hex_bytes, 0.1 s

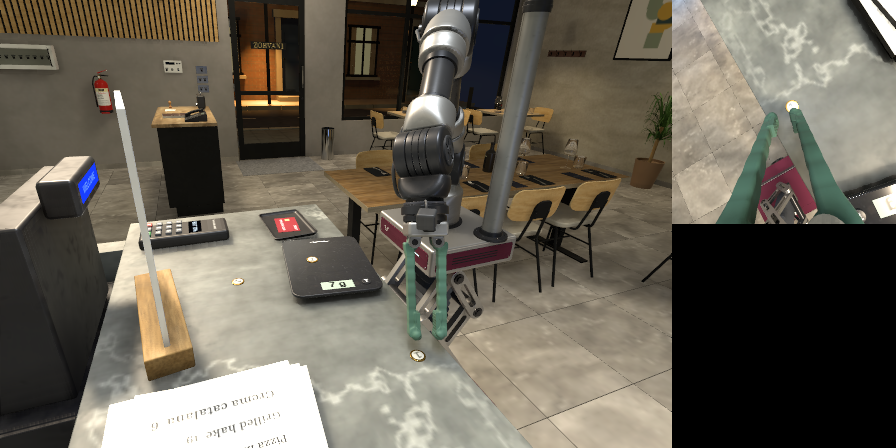R 147 366 447, 4 91 -42, -100 4 -2, 18. Camera 400, 1 41 91, 100 -3 0

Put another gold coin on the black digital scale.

800800800800800800CFF
